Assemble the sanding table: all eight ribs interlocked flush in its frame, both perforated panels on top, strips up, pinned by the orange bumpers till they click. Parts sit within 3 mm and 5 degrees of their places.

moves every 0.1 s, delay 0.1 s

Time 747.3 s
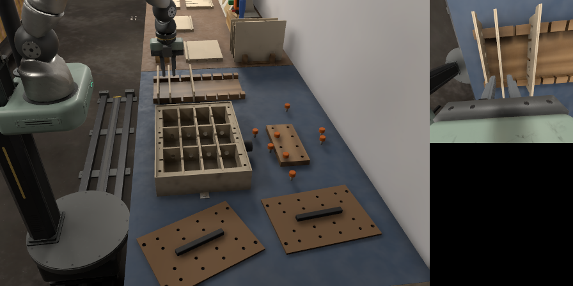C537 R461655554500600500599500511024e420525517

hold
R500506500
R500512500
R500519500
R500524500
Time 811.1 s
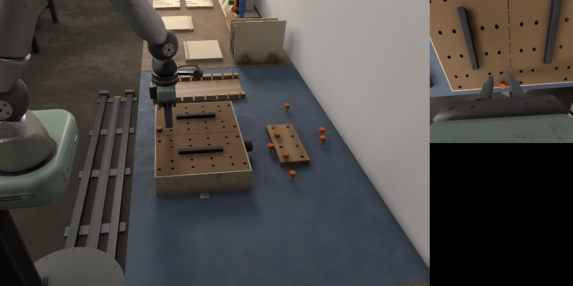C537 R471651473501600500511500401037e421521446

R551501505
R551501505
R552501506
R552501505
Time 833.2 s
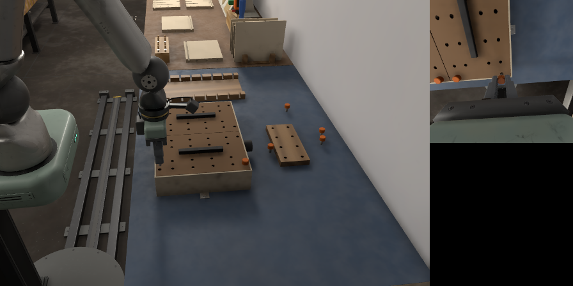C537 R466650429500600500511500401016e414517428

R499501500
hold
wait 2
R501503500
R501505500
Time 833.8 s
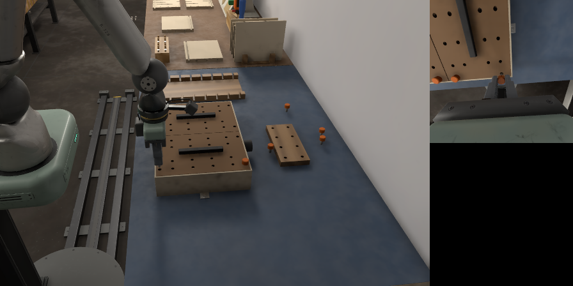C537 R465651429500600500511500401016e415517428

R500506499
R500505500
R500505500
R500506500
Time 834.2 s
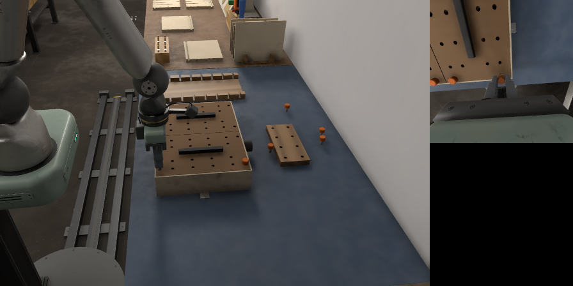C537 R466653429500600500511500401016e417518428

R500506500
R500505500
R500505500
R500505500
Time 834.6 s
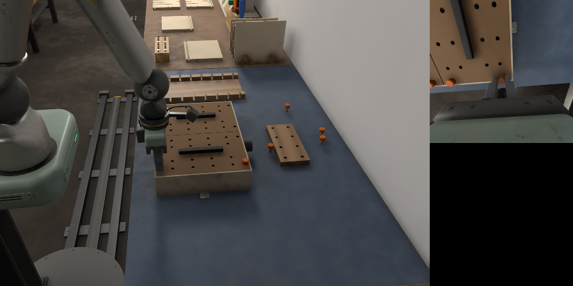C537 R466656429500600500511500401016e419519428

R500505500
R500505500
hold
hold
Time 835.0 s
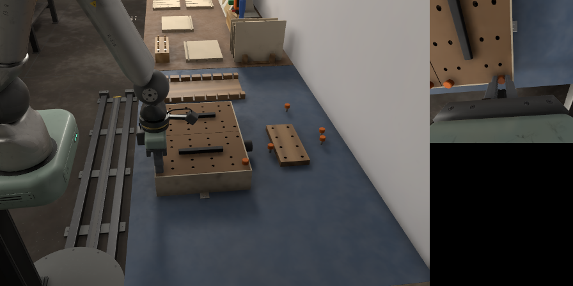C537 R466657429500600500511500401016e421520428

R501502500
R501501500
R501500500
hold
hold
R501500500500500500516
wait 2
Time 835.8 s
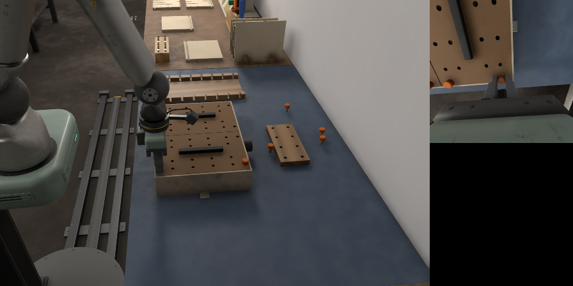C537 R466657429500600500511500401030e421520428

hold
R501497500
R502491501
R509487505
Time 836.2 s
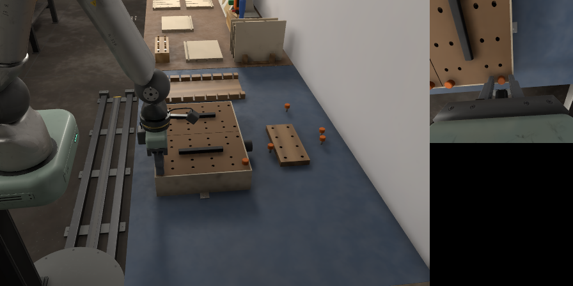C537 R466656429500600500511500401032e421520428

R520485510
R531488515500500500505
R539494520
R545499523
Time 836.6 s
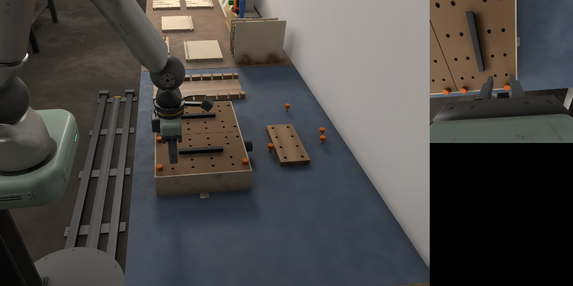C537 R477651434500600500511500401037e420520430

R546501523500500500497
R546501523
R546501523
R546501523
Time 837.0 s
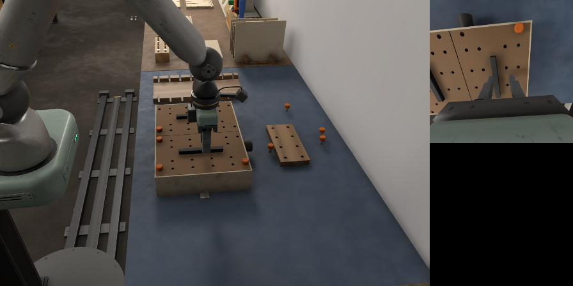C537 R497651445499600500511500401034e433527434

R546501523
R546501524
R545501523
R545502523
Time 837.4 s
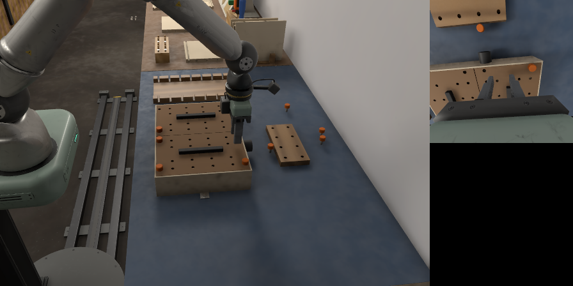C537 R518651455499600500511500401034e446537439

R546502523
R542506522
R535511518
R526518513
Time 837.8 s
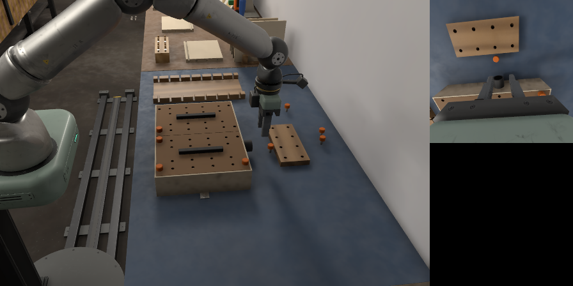C537 R537653465499600500511500401034e458552444

R515524507
R507523503
R502517501
R500510500
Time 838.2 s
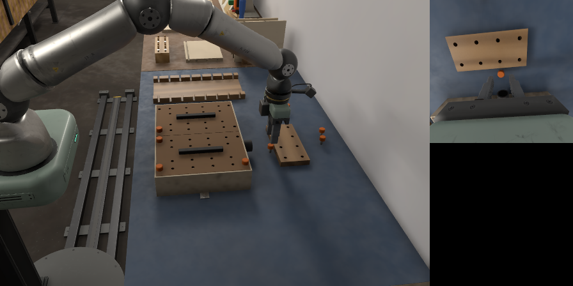C537 R543662468499600500511500401034e465563447

hold
hold
hold
R500506500
R500513501
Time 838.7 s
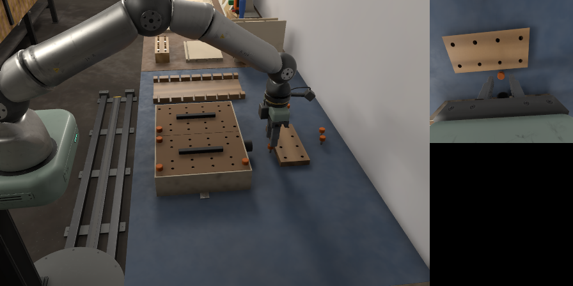C537 R543664468500600500511500401034e465564447

R500514501
R500511501
R500506500
hold
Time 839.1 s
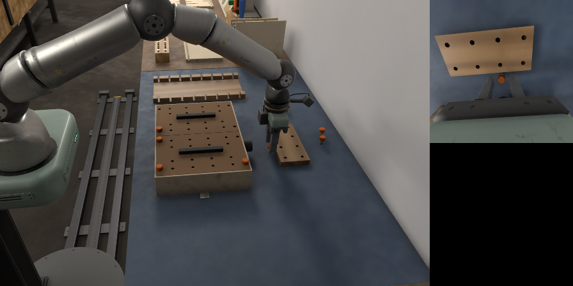C537 R543669468500600500511500401034e466567448

hold
R500500500500500500466
hold
hold
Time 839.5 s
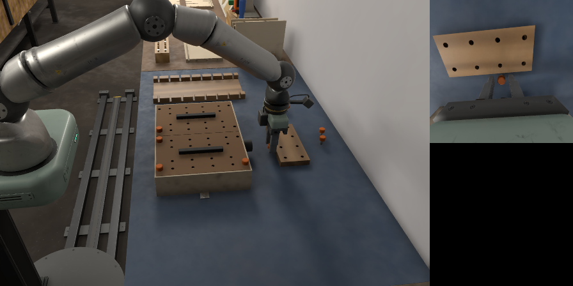C537 R543670468500600500511500401017e466567448

hold
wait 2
R500494500
R500486500
R500475500
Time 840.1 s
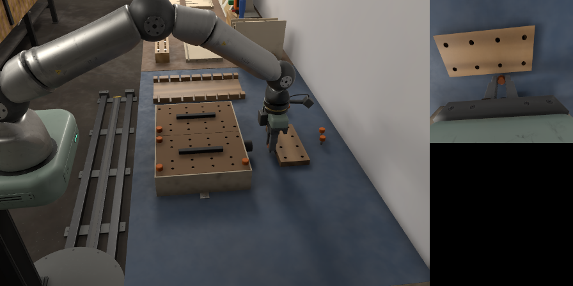C537 R543669468500600500511500401016e466567447

R499467500e492483494
R496463500
R491464498
R480472498
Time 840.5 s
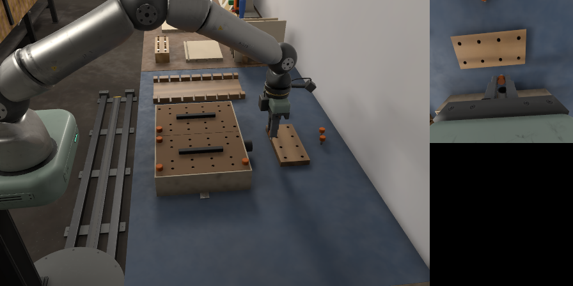C537 R542656468500600500511500401016e463559446

R470482496
R462492496
R460499495
R465505496
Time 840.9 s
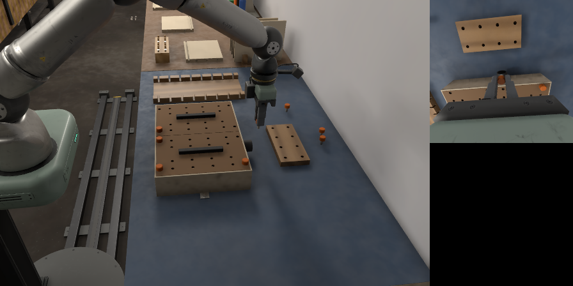C537 R530647466500600500511500401016e453545444

R474509497
R485510498
R494507499
R498504500
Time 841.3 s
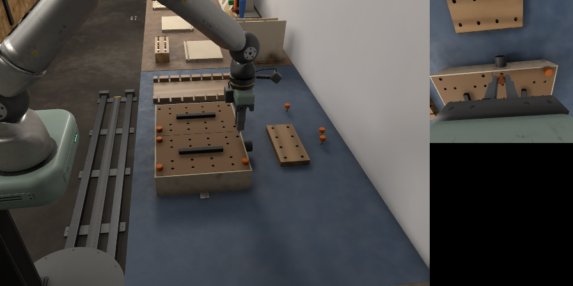C537 R518650465500600500511500401016e447539443

hold
hold
hold
R501501500
R501503500
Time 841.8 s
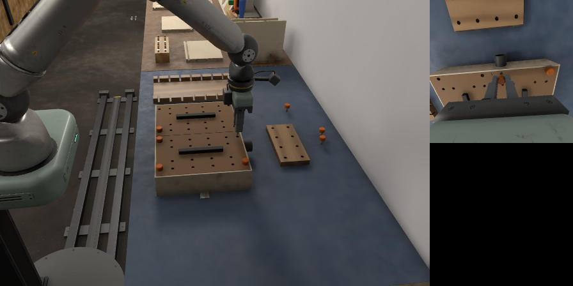C537 R517651465500600500511500401016e448539443

R501505500
R500506500
R500506500
R500506500
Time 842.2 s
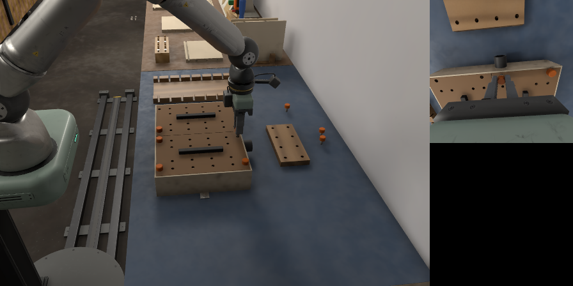C537 R518653465500600500511500401016e448540443

R500506500
R500506500
R500505500
R500505500
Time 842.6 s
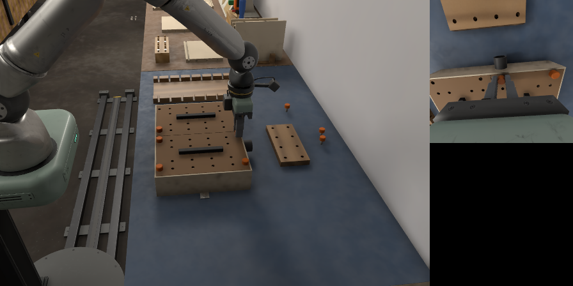C537 R518656465500600500511500401016e450541444

R500505500
R500505500
R500504500
hold
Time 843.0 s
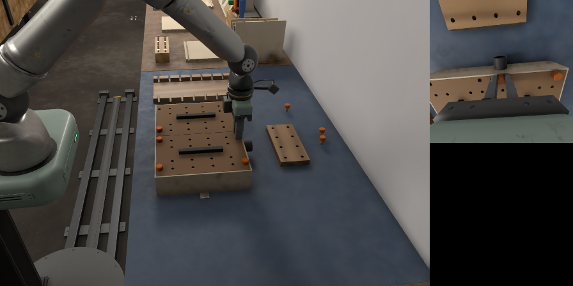C537 R518657465500600500511500401016e450542444

hold
R501501500
hold
hold
R500500500
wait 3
R500500500500500500516
hold
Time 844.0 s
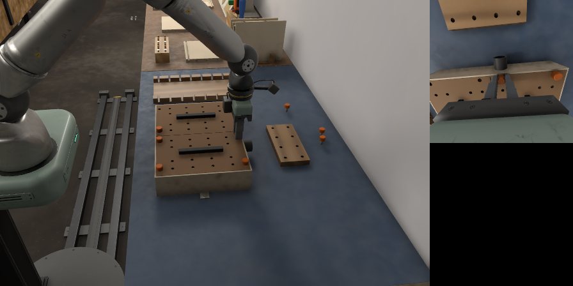C537 R518657465500600500511500401021e450542444

hold
hold
R501498500
R503493500
R508488502500500498500
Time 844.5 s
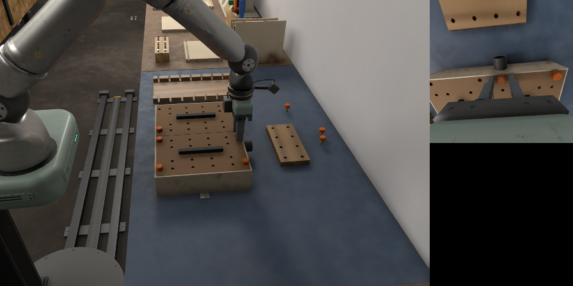C537 R518657465500600500511500401032e450542444

R520485504500501495500
R533486506501502493504
R545492509501502491500
R551498510501502489500
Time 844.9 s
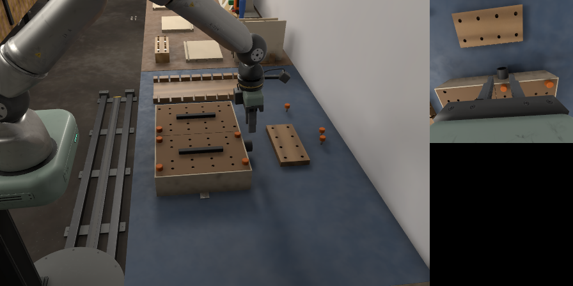C537 R529651467508600501509500400036e451543444

R554501511501503488500
R554500511501503487500
R555500511500502487500
R555501510500502487500
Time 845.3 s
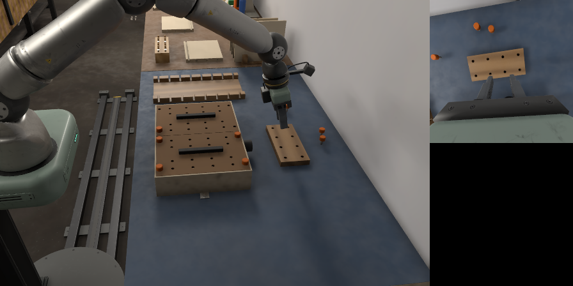C537 R553650472526597501505500400036e458553448

R554502511501502487503
R552503510501503488500
R546508509500502489494
R536516507500501491500
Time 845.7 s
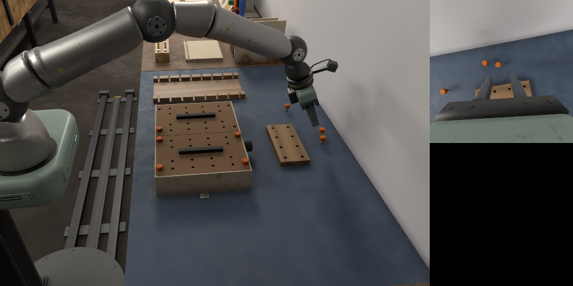C537 R576651476542591501501500400039e466570453

R523522504500501494500
R512524502
R504520501
R501513500500500499500
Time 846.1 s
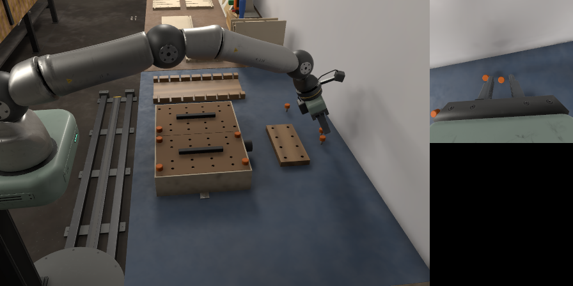C537 R585661478548588500500500400033e471587455

hold
hold
hold
R500507500
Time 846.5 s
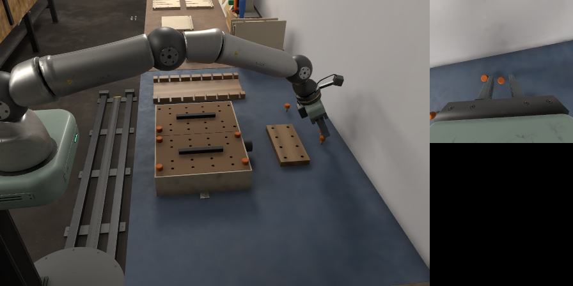C537 R585663478548587500500500400033e472588456

R501514501
R501514501
R501510501
R500506500
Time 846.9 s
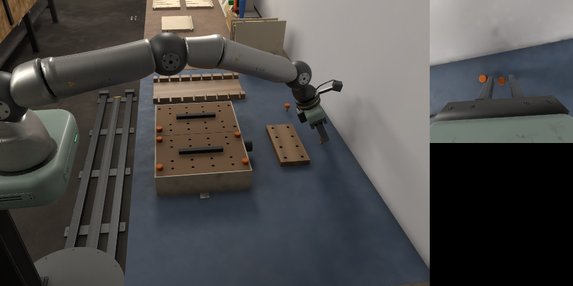C537 R585668478548587500500500400033e472592456

hold
hold
R500500500500500500466
hold
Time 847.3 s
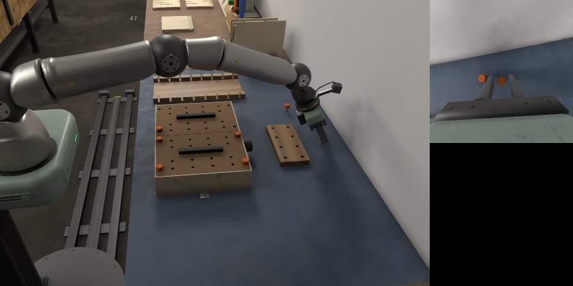C537 R585669478548587500500500400033e472593456

hold
hold
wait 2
R500493500
R500484500
